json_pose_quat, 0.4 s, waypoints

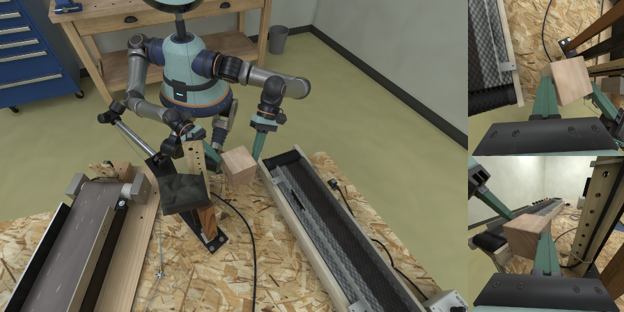R 478 354 923, 36 92 -16, 93 -37 -6, 0. L 422 463 921, 59 0 -81, 55 -73 40, 0. Camera 851 547 1509, -56 -21 -80, -37 93 2
{"right": {"position": [0.478, 0.354, 0.923], "rotation": [0.382, -0.640, -0.412, -0.524], "gripper": 0.000}, "left": {"position": [0.422, 0.463, 0.921], "rotation": [0.112, 0.885, 0.349, 0.288], "gripper": 0.000}}

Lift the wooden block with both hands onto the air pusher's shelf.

{"right": {"position": [0.465, 0.360, 0.973], "rotation": [0.393, -0.633, -0.415, -0.522], "gripper": 0.001}, "left": {"position": [0.426, 0.454, 0.971], "rotation": [0.127, 0.886, 0.339, 0.290]}}
